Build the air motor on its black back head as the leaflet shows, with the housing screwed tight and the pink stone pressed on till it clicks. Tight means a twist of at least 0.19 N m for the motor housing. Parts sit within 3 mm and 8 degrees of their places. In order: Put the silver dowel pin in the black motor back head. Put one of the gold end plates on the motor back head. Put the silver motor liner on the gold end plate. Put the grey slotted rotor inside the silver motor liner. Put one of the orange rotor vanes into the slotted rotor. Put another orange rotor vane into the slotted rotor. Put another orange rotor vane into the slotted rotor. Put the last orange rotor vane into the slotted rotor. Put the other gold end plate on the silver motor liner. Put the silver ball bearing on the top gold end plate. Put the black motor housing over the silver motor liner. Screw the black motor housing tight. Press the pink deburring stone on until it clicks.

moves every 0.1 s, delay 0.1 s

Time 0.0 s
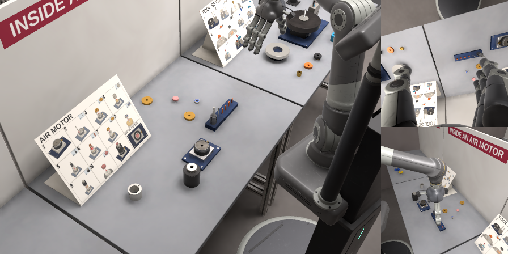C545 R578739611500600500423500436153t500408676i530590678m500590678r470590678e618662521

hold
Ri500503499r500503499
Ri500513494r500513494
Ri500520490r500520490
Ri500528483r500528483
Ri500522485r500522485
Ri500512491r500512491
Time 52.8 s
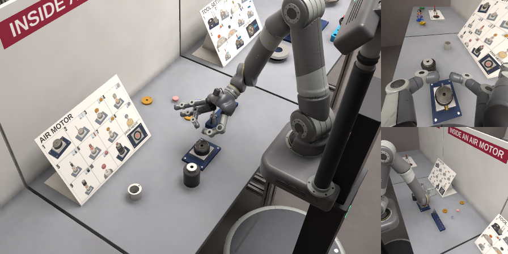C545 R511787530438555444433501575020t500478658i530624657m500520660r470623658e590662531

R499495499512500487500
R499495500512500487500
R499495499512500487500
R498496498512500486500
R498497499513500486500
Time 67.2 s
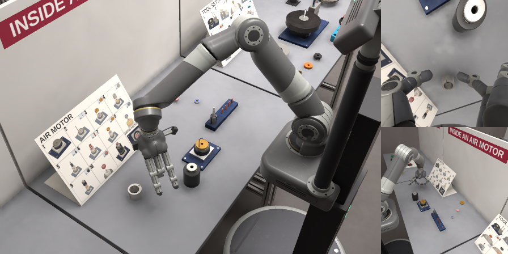C545 R465802494502600500544499410053t500461661i530625657m500537664r470624657e543685530

R466517472
R473520478
R483517486
R492513495500500502500
R498507500
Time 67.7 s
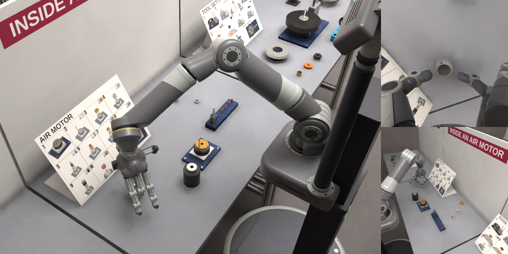C545 R453811483501600500544500410053t500461661i530625657m500537664r470624657e531697523

hold
hold
hold
hold
R500506500t500500499m500499499
R501512500
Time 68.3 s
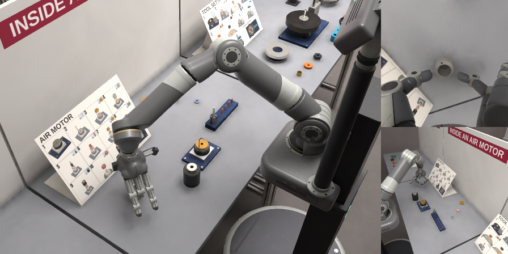C545 R453812484500600500544500410053t500461661i530625657m500537664r470624657e530697524

R501515500
R500515500
R500513500
R500510501
R500505501
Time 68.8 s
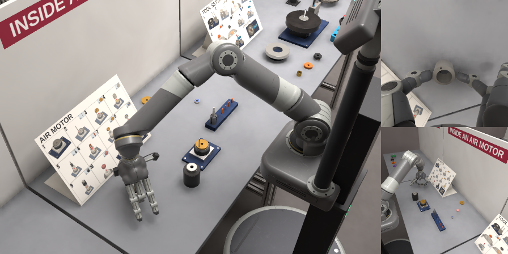C545 R453820483500600500544500410052t500461661i530625657m500536663r470624657e528700524

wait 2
Rt500504497m500496497
R500500500t500505497m500495497
hold
Rt500500502m500498500
Rt500504501i500497503m500491498r500495504
Rt500509499i500493506m500485495r500493506
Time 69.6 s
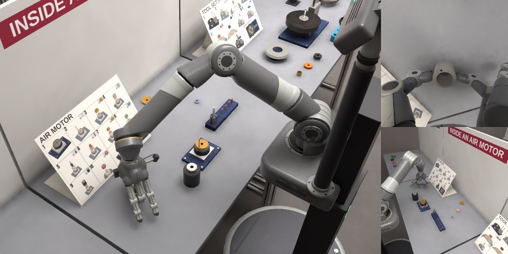C545 R453821484500600500544500410047t500463660i530624657m500533661r470624658e528701524

Rt500511497i500492507m500483493r500493506
Rt500511496i500492506m500482492r500492506
Rt500512494i500492506r500492506
Ri500492506r500492506
Rt500511494i500492505r500492505
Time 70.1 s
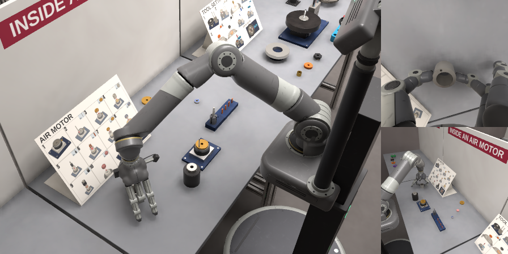C545 R453821484500600500544500410044t500465659i530613667m500532660r470612667e528701524

Ri500493505r500492505
Rr500493504
R500498500i500496502r500493504
Ri500501499r500494503
hold
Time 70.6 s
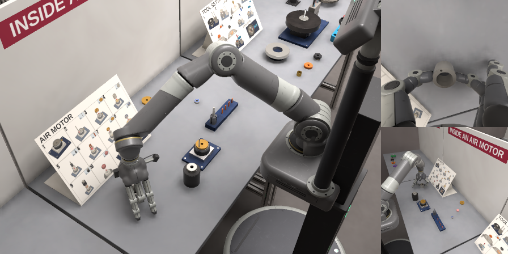C545 R453821484500600500544500410044t500465658i530604672m500532660r470601674e528701524

Ri500498501r500496502
hold
Rr500497501
R500497500500501500500i500497502
R500495500
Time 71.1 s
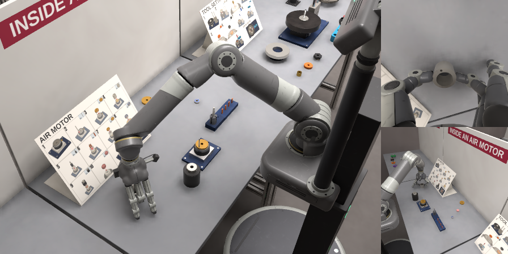C545 R453820484500600500544500410044t500465658i530602673m500532660r470596676e528701524

R501492500500507500500i500498501r500499500
R503488502500517500500i500500499
R508482506500526500500
R513478510500532500500i500499500
R518476515500535500500i500495502
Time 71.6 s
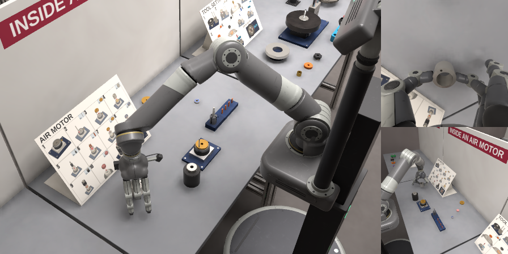C545 R455814485500600500515500401044t500465658i530601673m500532660r470595676e531696523

R523475519499535500500
R528474523499535499500i500495502
R532474526500536499500
R534475527500535499500
R536476529500535499500
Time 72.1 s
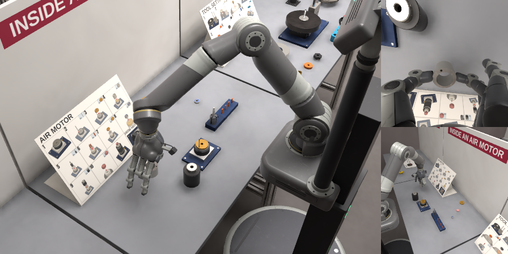C545 R471799499499600499443499418044t500465658i530595676m500532660r470595676e552677523

R537477531500535499500
R538478531500534499500
R538479531500534500500
R539481532500535500500
R539484531499535499500
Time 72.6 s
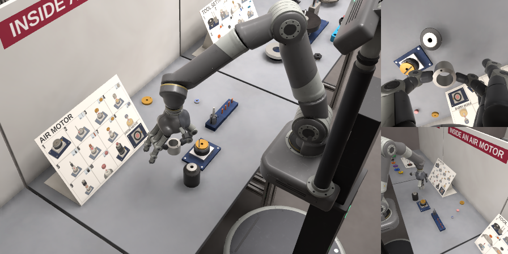C545 R492788516497600500404497472044t500465658i530595676m500532660r470595676e576664520

R536486530499535499500
R533489528500535499500
R531492525501535499500
R527496521500535499500
R522500518500535499500
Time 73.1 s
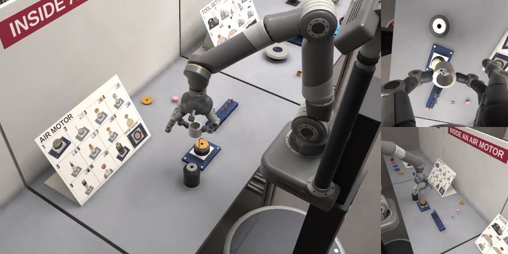C545 R510783530497600501408497540044t500465658i530595676m500532660r470595676e593660515

R517504514500534499500
R511507509500530499500
R506507505501523499500
R502505502501515500500
R501503501500508500500
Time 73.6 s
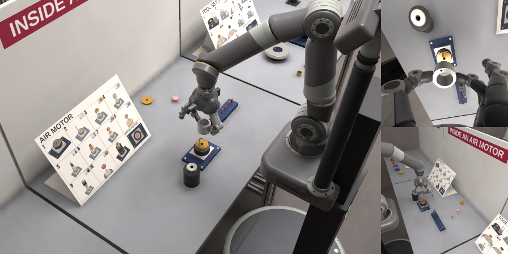C545 R516786535499600502437498578044t500465658i530595676m500532660r470595676e595659514

R501501500500503500500
hold
hold
hold
R498500499
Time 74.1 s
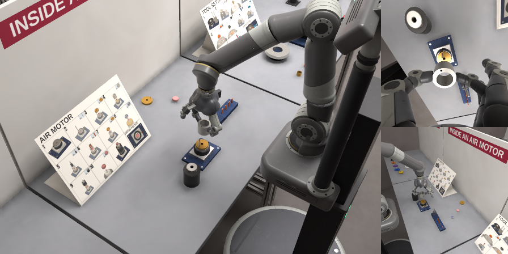C545 R516787535499600502441497581044t500465658i530595676m500532660r470595676e594659515

R497502498500501501500
R496503498
R498503498499501501500
R499505499
R500508500
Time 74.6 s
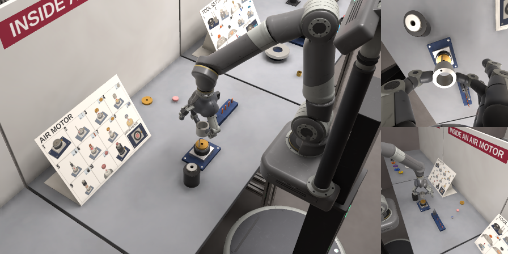C545 R514789534497600501443497582044t500465658i530595676m500532660r470595676e592660516

R500507500
R500505500
R500504500
R500503500
R500501500
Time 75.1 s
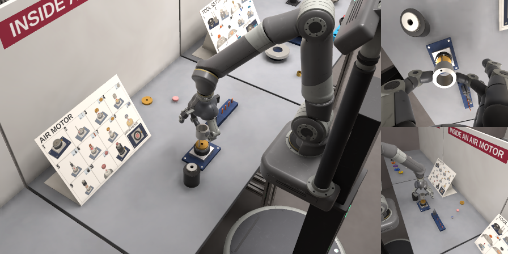C545 R514793534497600501443497582044t500465658i530595676m500532660r470595676e590660517

hold
hold
R500504500
R501509500
R501513500
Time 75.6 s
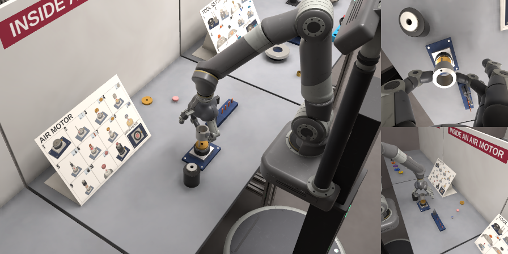C545 R514795534497600501443497582044t500465658i530595676m500532660r470595676e589660517

R501514500
R500515500
R500514500
R500511500
R500506500
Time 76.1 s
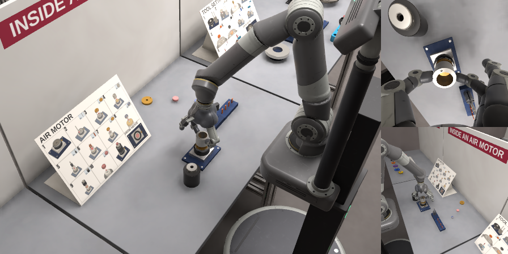C545 R514803534498600501443498582044t500465658i530595676m500532660r470595676e583662520

hold
R501500500
hold
hold
hold
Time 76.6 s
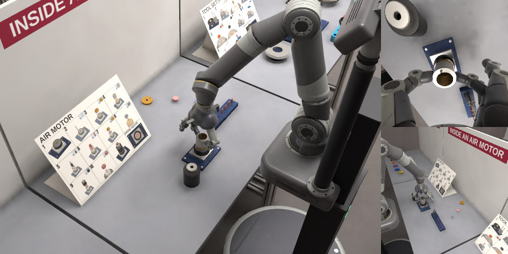C545 R514804534497600501442497582044t500465658i530595676m500532660r470595676e582662521

hold
Rt500505498m500491497
Rt500501500m500499500
R500498500t500499500m500501500
R500497500t500497500m500502500
R500491500t500497500m500503502
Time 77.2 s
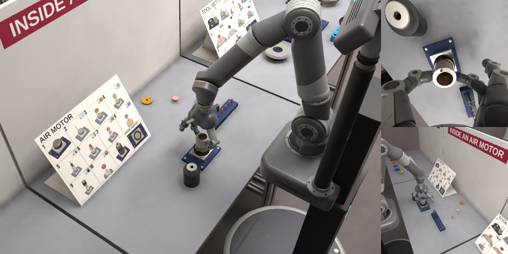C545 R514804534497600501443497582047t500464658i530595676m500534661r470595676e583662520

R500485501t500497502
R501479504500497500500i500502499m500502502r500502499
R503476509500495499500i500514492r500514492
R507477523500492499500i500520489r500520489
R511481538500490499500t500500501i500518489r500518490
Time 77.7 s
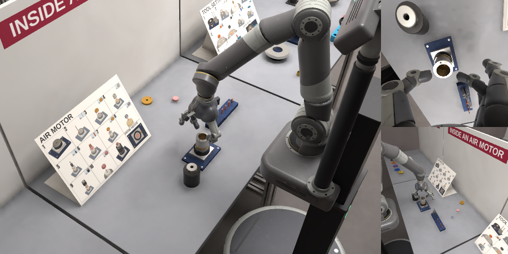C545 R515795536497600501439497579054t500461660i530598674m500537663r470598674e589660518

R514487546499491499500t500501500i500513491m500499500r500513491
R515492548499492499500i500511491r500511491
R515498548500492499500r500509493
R514503548501491499500i500506496
R513510542500491498500i500503498
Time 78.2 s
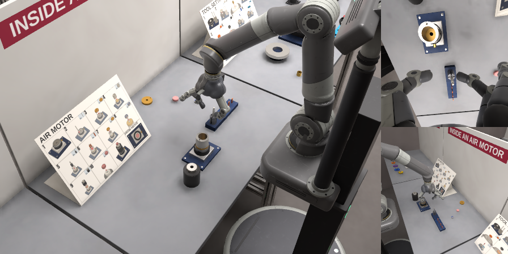C545 R523789563498600500425499566052t500461661i530622658m500537663r470624658e591660522

R510514533500492499500
R506515520501493499500
R503512509501495499500
R500506502501498500500
R500501500
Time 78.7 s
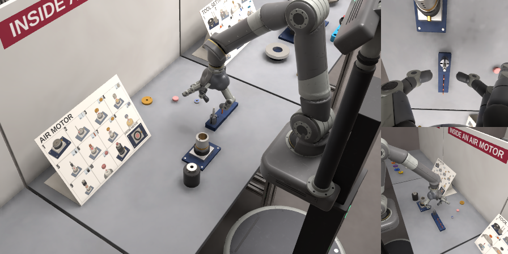C545 R527795575500600499417501556052t500461661i530625657m500536663r470624657e586662529

hold
R500500500
hold
hold
R500500500
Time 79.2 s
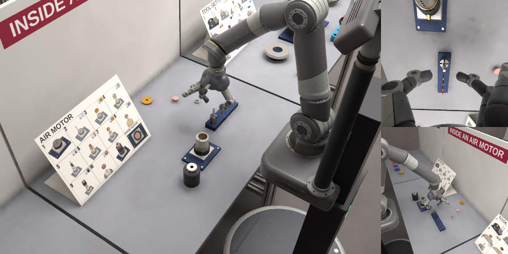C545 R527796575500600500417500556052t500461661i530625657m500536663r470624657e586662529

R499501500
hold
R500500500
hold
hold
R500504500t500508497m500492497
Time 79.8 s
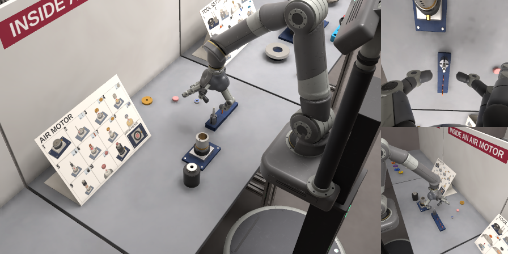C545 R527796575500600500417500556052t500461661i530625657m500536663r470624657e586663529

R500508500t500512497m500488497
R500510500
R501511500
R501512500t500507500m500494500
R500512500t500502500m500498499
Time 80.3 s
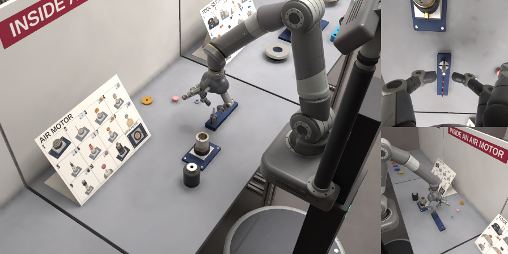C545 R527801575500600500417500556029t500473657i530625657m500525660r470624657e583664532

R500511500t500504499i500497503m500494497r500498502
R500511500t500502500i500500499m500497500r500500499
R500508500t500499500i500500499m500498500
R500505500t500503498i500498501m500492497r500499501
R500503500t500501500i500503497m500498500r500503497
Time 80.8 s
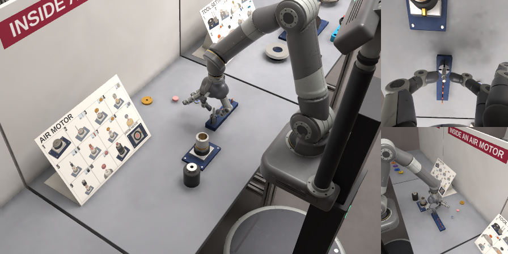C545 R527806575500600500417500556021t500476658i530620661m500520660r470621661e581665534

Rt500504499i500502498m500494498r500502498
Rt500501501i500507494m500504502r500505496
hold
Rt500503501m500498502
Rt500505500m500496501r500503497
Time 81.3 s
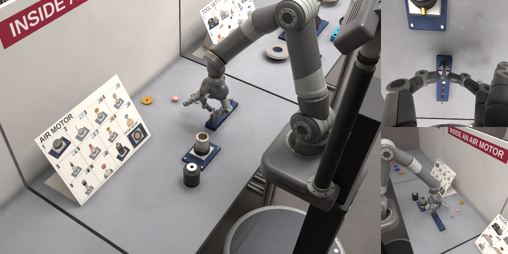C545 R527807575500600500417500556017t500478658i530623658m500518659r470622659e580665534

Rt500505500
Rt500505500m500495500
Rt500504500m500495500
Rt500499500m500499500
Rt500502498i500498502m500495496r500502498
R500500500t500505496i500494505m500489493r500498501
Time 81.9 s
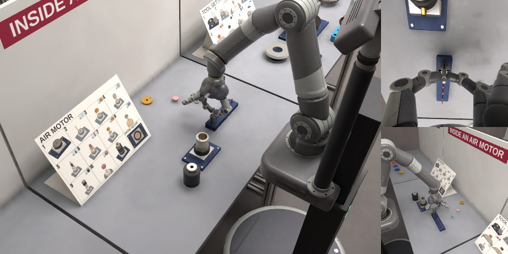C545 R527807575500600500417500556007t500483658i530625657m500513661r470621660e580665534

Rt500509495i500490508m500486491r500495504
Rt500508495r500493505
Rt500509495i500492506m500486492r500495504
Ri500492505m500486493r500497502
Rt500509496i500492505r500499500
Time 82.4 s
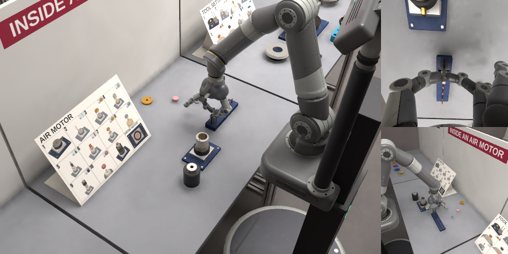C545 R527807575500600500417500556005t500484657i530615665m500511659r470609669e580665534

Ri500492505
Ri500492505m500486492r500501499
R501499500i500492505
Ri500492504
hold
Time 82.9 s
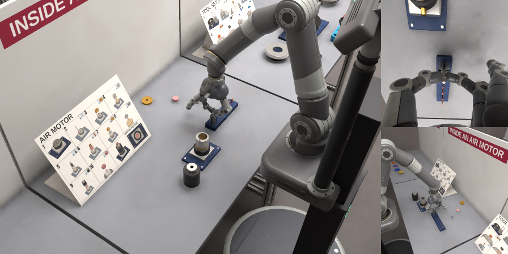C545 R527807575500600500417500556004t500484657i530601673m500511660r470603673e581665534

hold
R500495500i500497501
R500490499
R500483499
R499475496
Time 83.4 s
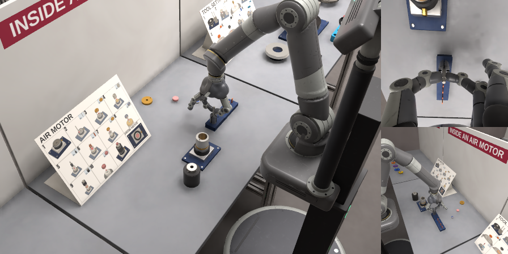C545 R527805575500600500417500556004t500484657i530595676m500512660r470603673e582665533

R496466486500500501500
R492461475501500501500
R490462465
R487466459500500500500
R486471456500500501500
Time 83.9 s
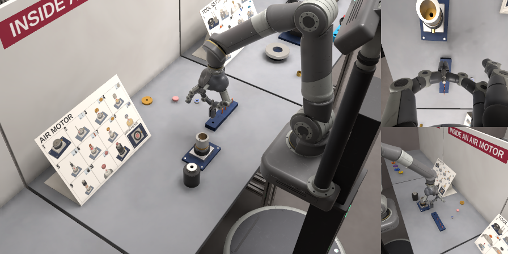C545 R523785563498600502417498556004t500484657i530595676m500512660r470603674e595659518

R485476453
R485482451500500501500
R485490454
R490504466500500501500
R494516480
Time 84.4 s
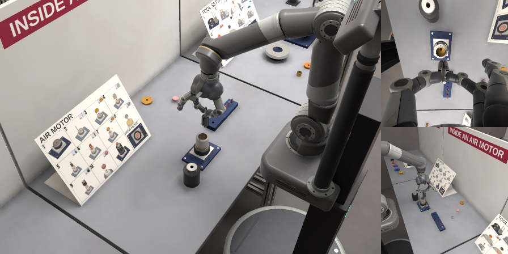C545 R515776537496600503417495556004t500484657i530595676m500512660r470603674e601659511

R497519492
R499515498
R500507500
R500501500
hold
